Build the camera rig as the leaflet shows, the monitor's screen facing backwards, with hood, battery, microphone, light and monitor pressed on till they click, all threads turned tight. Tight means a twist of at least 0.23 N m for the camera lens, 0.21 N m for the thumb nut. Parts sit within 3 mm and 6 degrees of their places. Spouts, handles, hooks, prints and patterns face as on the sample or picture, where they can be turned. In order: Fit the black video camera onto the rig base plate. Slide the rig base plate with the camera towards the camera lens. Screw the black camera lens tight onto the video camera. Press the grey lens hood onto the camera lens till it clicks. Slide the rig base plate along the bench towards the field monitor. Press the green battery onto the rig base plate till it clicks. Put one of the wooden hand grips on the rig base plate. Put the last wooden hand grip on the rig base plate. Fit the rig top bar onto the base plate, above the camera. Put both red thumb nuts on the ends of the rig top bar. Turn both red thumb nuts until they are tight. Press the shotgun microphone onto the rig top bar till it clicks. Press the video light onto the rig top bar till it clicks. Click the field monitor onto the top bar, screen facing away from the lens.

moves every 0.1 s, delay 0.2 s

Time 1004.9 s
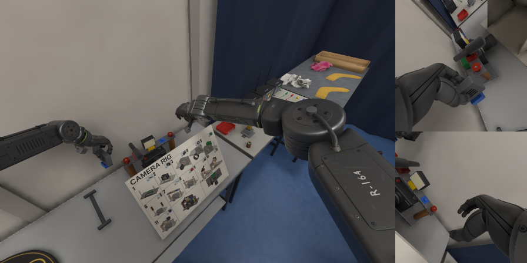C544 R487613385504593536426479563040t513513605i520566605m505566606r492534556l482533550e556553306 L402637359486598483450478416015t512476604i520449605m505448605r492465547l482464543e383563278

L526467524498475501500
L530466525499475501500
L534467525500476500500
L536469524501478500500
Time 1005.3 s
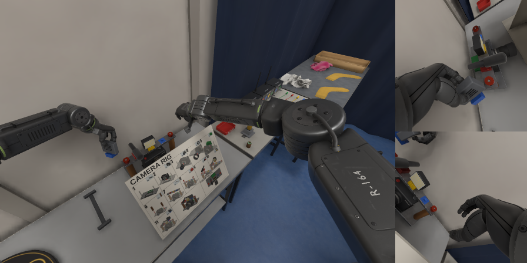C544 R487613385504593536426479563040t513513605i520566605m505566606r492534556l482533550e556553306 L409627366490597476475475407015t512476604i520449605m505448605r492465547l482464543e387561285

L533474520502482500500
L526480515502487500500i498513495r499499500
L518487509502492500500
L510492504
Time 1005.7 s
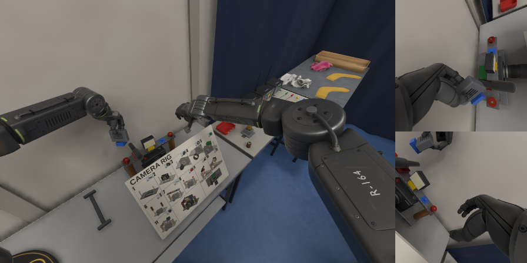C544 R487613385504593536426479563040t513513605i520566605m505566606r492534556l482533550e555553306 L420618374496597476496476403015t512476604i520449605m505448605r491464547l482464543e392559291

hold
L503497499500499500500
hold
hold
